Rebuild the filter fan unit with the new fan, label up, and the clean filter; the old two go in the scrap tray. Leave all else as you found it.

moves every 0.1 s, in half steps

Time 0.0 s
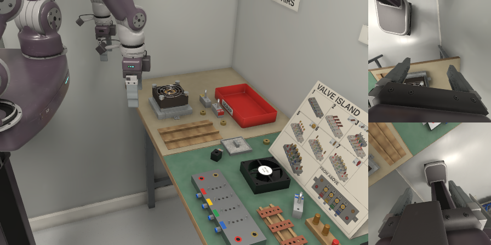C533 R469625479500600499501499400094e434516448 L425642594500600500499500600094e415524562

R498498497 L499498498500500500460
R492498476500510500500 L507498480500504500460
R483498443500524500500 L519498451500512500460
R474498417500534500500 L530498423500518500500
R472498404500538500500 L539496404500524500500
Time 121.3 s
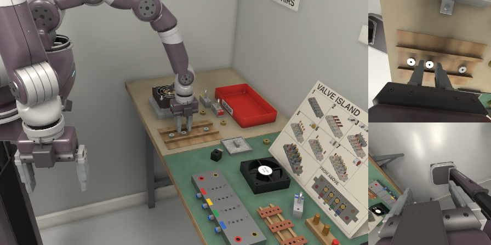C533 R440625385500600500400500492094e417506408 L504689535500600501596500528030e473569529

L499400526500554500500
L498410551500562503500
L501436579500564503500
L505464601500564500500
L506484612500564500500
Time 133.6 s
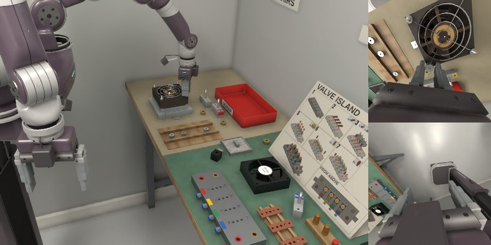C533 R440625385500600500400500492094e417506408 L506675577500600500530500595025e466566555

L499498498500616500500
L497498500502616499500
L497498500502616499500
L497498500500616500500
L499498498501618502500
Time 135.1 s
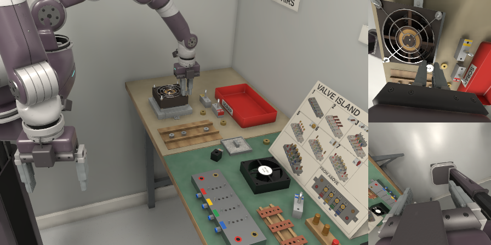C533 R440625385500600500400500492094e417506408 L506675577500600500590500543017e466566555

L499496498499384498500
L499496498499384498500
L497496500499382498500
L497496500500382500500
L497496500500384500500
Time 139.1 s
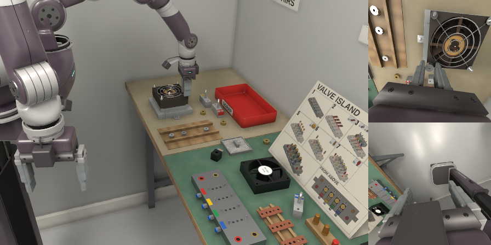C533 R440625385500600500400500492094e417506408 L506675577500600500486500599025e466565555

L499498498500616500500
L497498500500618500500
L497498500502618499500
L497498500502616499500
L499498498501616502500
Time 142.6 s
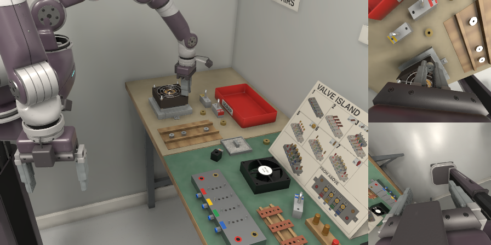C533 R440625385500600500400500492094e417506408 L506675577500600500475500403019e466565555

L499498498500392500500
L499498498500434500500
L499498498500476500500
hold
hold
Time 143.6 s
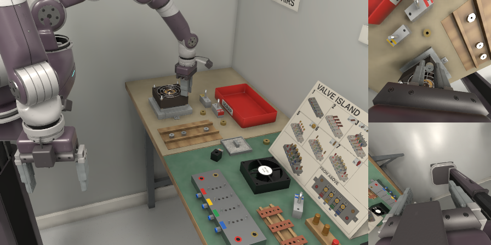C533 R440625385500600500400500492094e417506408 L506675577500600500448500415026e466565555

L497496500500616500500
L497498500500618500500
L498498501500616500500
L500498500500616500500
L499498498500616500500
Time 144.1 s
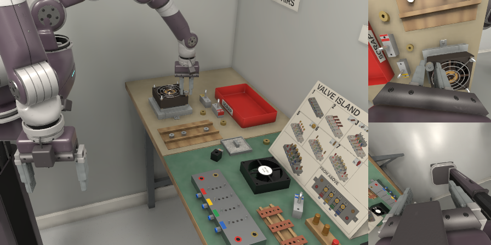C533 R440625385500600500400500492094e417506408 L506674578500600500400500509026e466565555

L497498500500616500500
L497498500500618500500
L499498498500618500500
L499498498500616500500
L499498498500616500500
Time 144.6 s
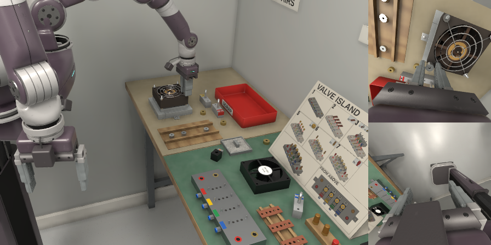C533 R440625385500600500400500492094e417506408 L506674577500600500465500594026e466565555

L497498500502616499500
L497498500502616499500
L497498500501616502500
L499498498501616502500
L499498498500616500500
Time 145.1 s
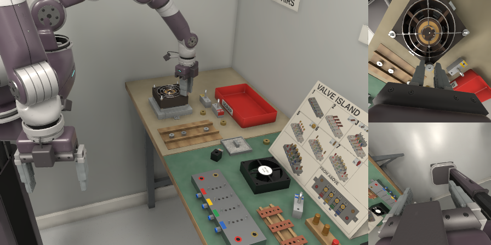C533 R440625385500600500400500492094e417506408 L506674577500600500568500573026e466565555

L497498500502618499500
L497498500502616499500
L497498500500616500500
L498498501500616500500
L500498500500616500500
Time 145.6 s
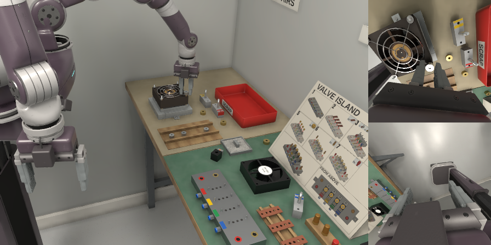C533 R440625385500600500400500492094e417506408 L506674578500600500596500471026e466565555

L499498498500600500474
L497498500502518499500
L497498500502430499500
L499498498500390500500
L499498498500384500500
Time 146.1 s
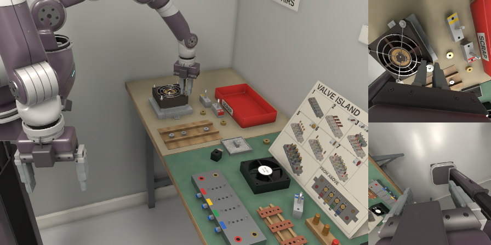C533 R440625385500600500400500492094e417506408 L506674578500600500597500477019e466565555

L499498498499382498500
L499498498499382498500
L499498498500384500500
L499498498499384498500
L499498498499384498500
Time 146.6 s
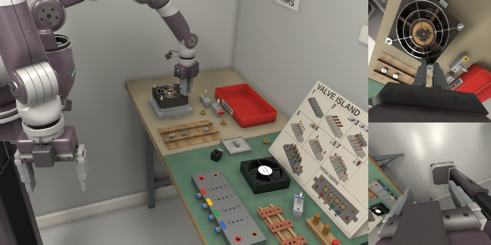C533 R440625385500600500400500492094e417506408 L506674577500600500563500577019e466565555

L499498498500382500500
L499498498500384500500
L500498500499384498500
L500498500499384498500
L500498500499384498500
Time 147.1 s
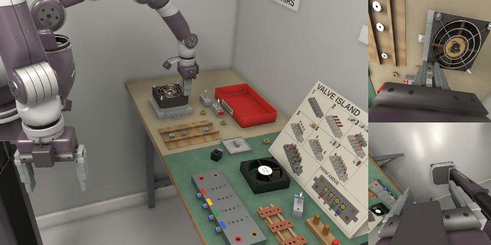C533 R440625385500600500400500492094e417506408 L506674577500600500458500591019e466566555

L500496500499384498500
L500496500499382498500
L500496500500382497500
L500494500500382497500
L498494501499384498500
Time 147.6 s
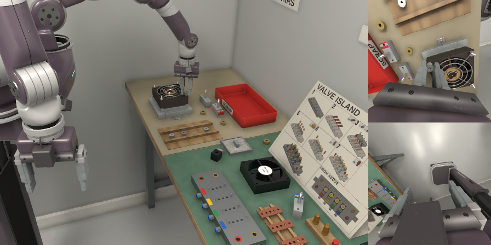C533 R440625385500600500400500492094e417506408 L506674577500600500400500502019e466565555

L498494501499384498500
L498494501502382499500
L498492501502384499500
L497492500500384500500
L497492500500382500500
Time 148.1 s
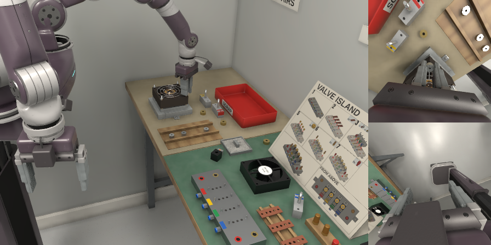C533 R440625385500600500400500492094e417506408 L506674577500600500454499411019e466565555

L497492500502384499500
L497492500502392499500
L497492500500432500500
hold
L497492500502496499500
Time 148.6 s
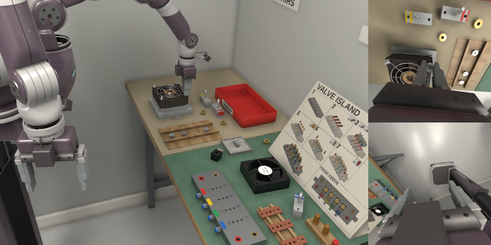C533 R440625385500600500400500492094e417506408 L506674577500600500527500404019e466565555

hold
hold
L497492500500550500510
L497492500500600500507
L496496498500618500500
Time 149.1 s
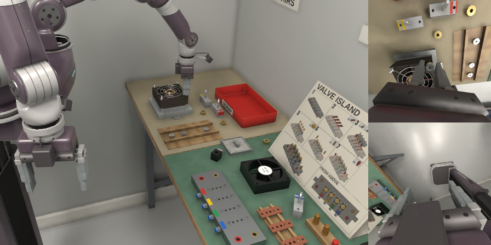C533 R440625385500600500400500492094e417506408 L506673578500600500490500400026e466564555

L498500497500618500500
L499500498502616499500
L499500498502616499500
L497498500501616502500
L497498500501616502500
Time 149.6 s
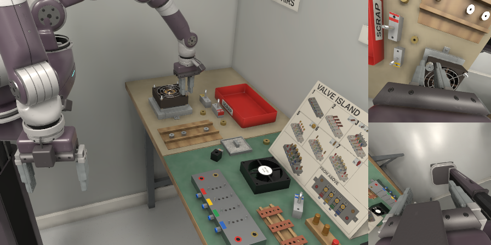C533 R440625385500600500400500492094e417506408 L506674577500600500406500466026e466565555

L497498500500616500500
L497498500500616500500
L499498498500616500500
L499500498500616500500
L497500500500618500500
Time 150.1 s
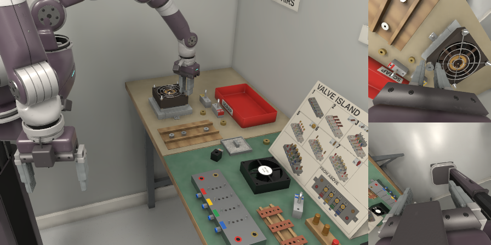C533 R440625385500600500400500492094e417506408 L506674577500600500427500569026e466565555

L497498500501616502500
L497498500503616500500
L499498498500616500500
L499498498500616500500
L498498501500616500500
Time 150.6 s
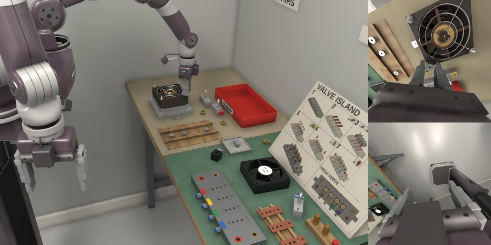C533 R440625385500600500400500492094e417506408 L506674577500600500530500595026e466565555

L497498500500616500500
L497498500502618499500
L497500500502618499500
L499498498501616502500
L499498498501616502500
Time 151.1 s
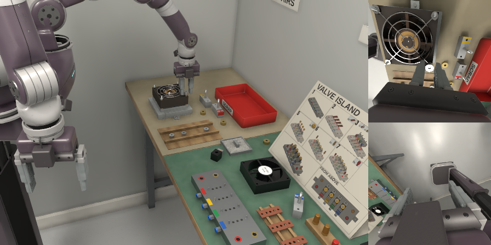C533 R440625385500600500400500492094e417506408 L506674578500600500599500515026e466565555

L499498498500616500500
L497498500500616500500
L497498500500600500474
L497498500500518500500
L497498500500430497500
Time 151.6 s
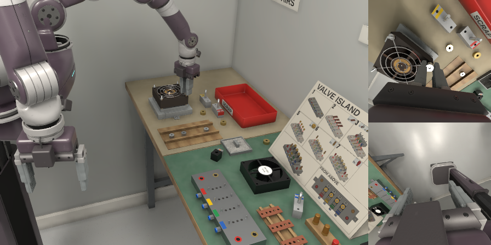C533 R440625385500600500400500492094e417506408 L506674577500600500580500440018e466565555

L499498498500390497500
L499498498500384500500
L499498498500384500500
L499498498499382498500
L499498498499384498500
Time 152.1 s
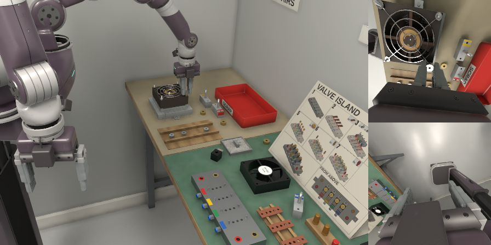C533 R440625385500600500400500492094e417506408 L506674577500600500590500543018e466565555

L499498498499384498500
L499498498499384498500
L500498500499384498500
L500498500500382500500
L500498500500382500500
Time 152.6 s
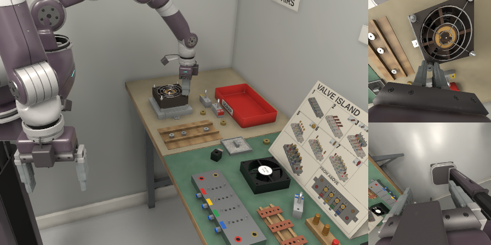C533 R440625385500600500400500492094e417506408 L506674577500600500501500600018e466565555

L500498500499384498500
L500498500499384498500
L500498500499384498500
L500498500499382498500
L500498500500384497500
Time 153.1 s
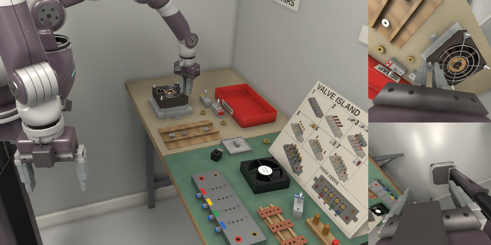C533 R440625385500600500400500492094e417506408 L506674577499600500411499545018e466565555

L500496500500384497500
L498496501499384498500
L498496501499384498500
L498494501502384499500
L497496500502384499500
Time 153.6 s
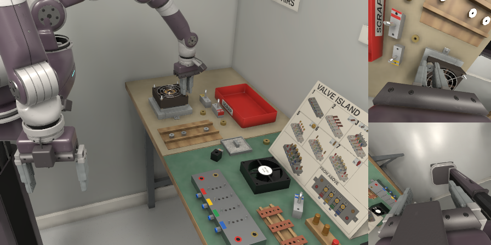C533 R440625385500600500400500492094e417506408 L506674577500600500420500440018e466565555

L499496498500384500500
L499496498499384498500
L497498500500384500500
L497498500500392500500
L500498500500432500500
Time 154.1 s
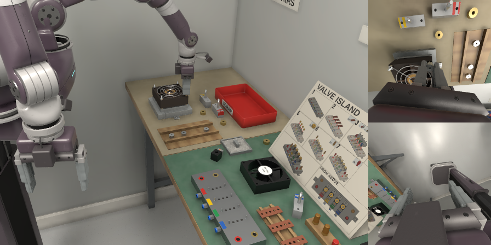C533 R440625385500600500400500492094e417506408 L506673578500600500516500401018e466565555

L499498498500476500500
hold
hold
L497482500
L500470493500506500500
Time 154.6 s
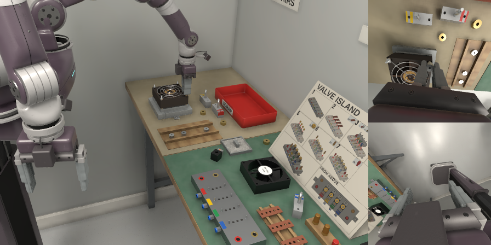C533 R440625385500600500400500492094e417506408 L506672577500600500527500404018e466563555

L507470455500536500500
L516478414500568500500
L523486393500580500500
L523498389500582500500
L523516393500584500500
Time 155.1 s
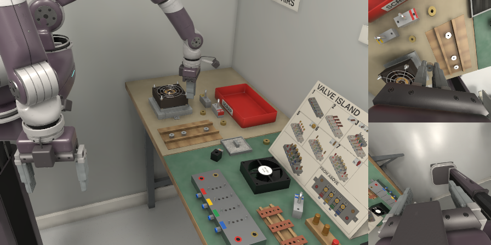C533 R440625385500600500400500492094e417506408 L511668556500600501469501405018e469557541

L521536403498584501500
L514566428497582500500
L508590454499582498500
L505598479499572498500
L499592496499556498500
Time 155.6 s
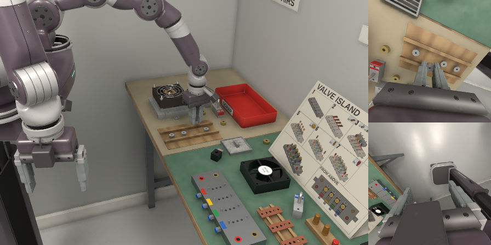C533 R440625385500600500400500492094e417506408 L515687539499600500412499452018e475574531

L497562500499532498500
L498530501
hold
L497502500502500499512
hold
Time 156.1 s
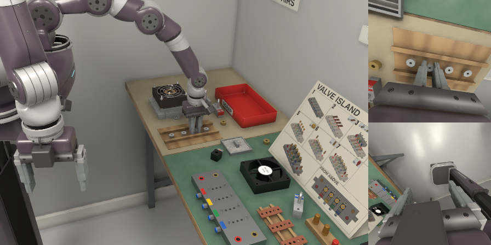C533 R440625385500600500400500492094e417506408 L515696539500600500406500465026e475583531

hold
L498498501
hold
hold
hold
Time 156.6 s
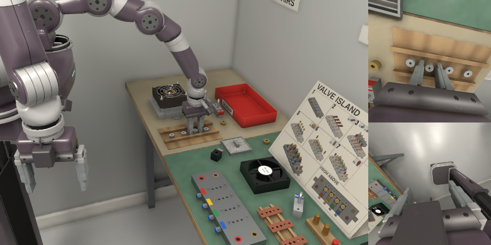C533 R440625385500600500400500492094e417506408 L515696539500600500406500465030e475583531

L497490500
L498480501500502500494
L500462500500518500500
L500442500500540500500
L497424502500572500500
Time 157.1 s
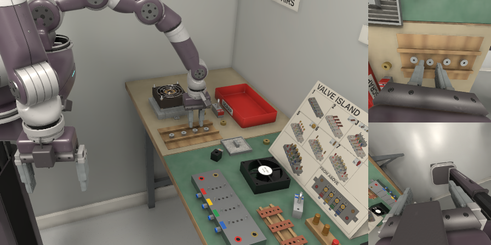C533 R440625385500600500400500492094e417506408 L516686539501600501401501487030e474575531

L494414512500600503500
L490418534500612503500
L484434559501614502500
L480458577501616502500
L478478588501616502500
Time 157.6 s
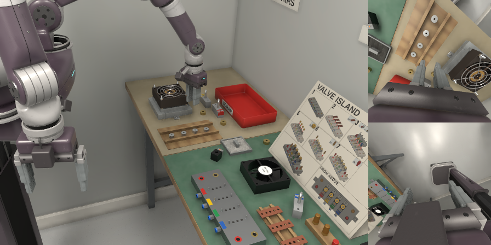C533 R440625385500600500400500492094e417506408 L512669553501600500441500581024e470558538

L477490594501614502500
L475496595501614502500
L478506591501616502500
L480516581503606500500
L487530549503566500500
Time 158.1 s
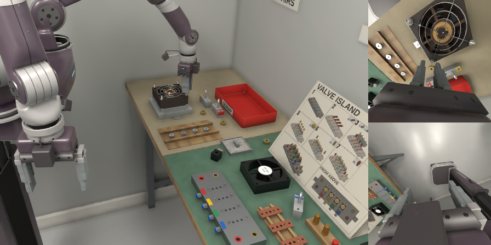C533 R440625385500600500400500492094e417506408 L507671577500600500538500593024e466562553

L493540518
L497532502
L499514498502500499500
L499502498
L498500497500500500476
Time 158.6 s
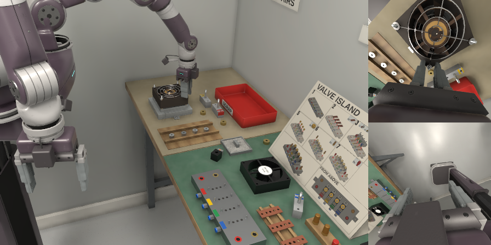C533 R440625385500600500400500492094e417506408 L506677578500600500542500591024e466567555

hold
hold
hold
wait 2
Re490508510 L498492501
L497482500
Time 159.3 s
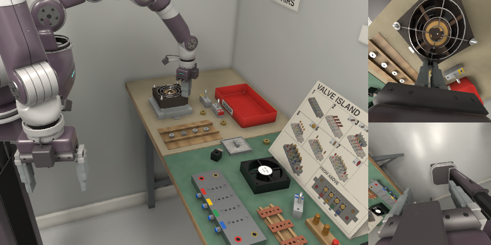C533 R440625385500600500400500492094e416507408 L506676577500600500542500591012e466567555

L497464500
L498452491
L500460453
L500474413
L502486392
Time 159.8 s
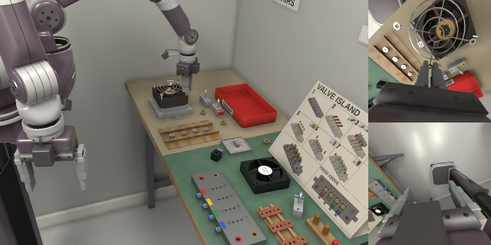C533 R440625386500600500400500492094e416507409 L507668568500600501542499591012e466557548

L502494384
L500500386
L499502387
L501508387
L501522393
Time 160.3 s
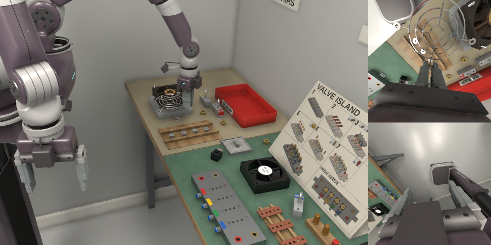C533 R440625385500600500400500492094e416507409 L508668537500600501542499591012e469553530

L501550410
L500578433499498498500
L501596464
L499596488
L497570500
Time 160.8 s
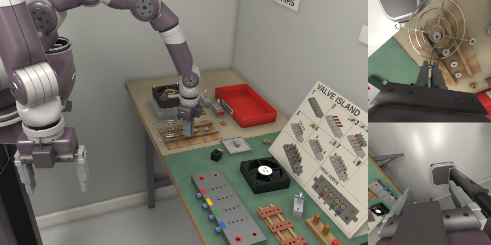C533 R440625385500600500400500492094e416507409 L508689522500600501541500591012e474571520

L497536502499500498500
hold
L497502500500500500512
hold
hold
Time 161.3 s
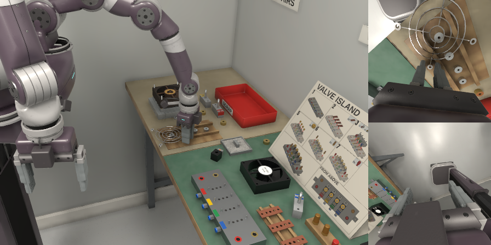C533 R440625385500600500400500492094e416507409 L508693522500600500541500591024e474575520

hold
hold
hold
L500476503499500498540
L500448503
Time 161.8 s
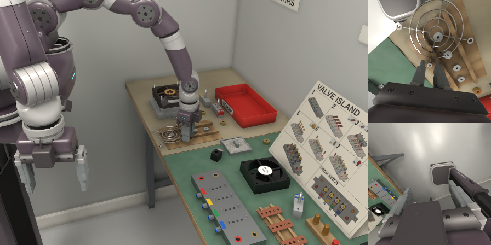C533 R440625385500600500400500492094e416507409 L508690522500600500541500591038e474573521

L498418501
L496398505
L489398528
L481414556
L476442582
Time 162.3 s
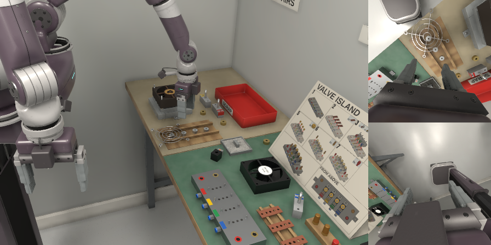C533 R440625385500600500400500492094e416507409 L506666530501600500541500591063e469551525

L470470601
L466488609
L466496609
L465498610
L465498610
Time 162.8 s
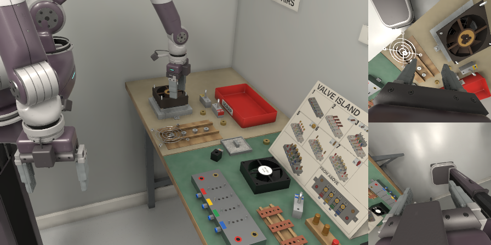C533 R440625385500600500400500492094e416507409 L497663560501600499541501591063e463548543

L466498609503502500500
L466498609
L469500597
L475500578
L486498545
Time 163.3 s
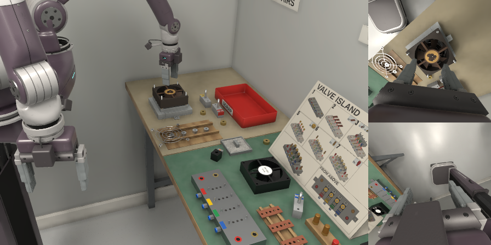C533 R440625386500600500400500492094e416507409 L489664584501600499542500591063e456550559

L493498515
hold
hold
hold
hold
L497498500
